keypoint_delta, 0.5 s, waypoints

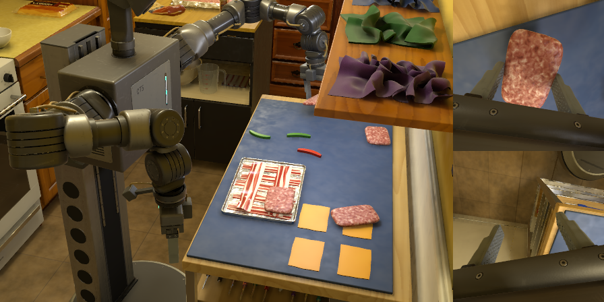R -111 803 949, 0 100 0, -15 0 99, 80. L 341 850 1822, 15 98 -10, 73 -17 -66, 71. Base. Camera 916, 1 51 86, 100 -1 0

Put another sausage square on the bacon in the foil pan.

R500500499 L411498326493509524478496492 B500500500
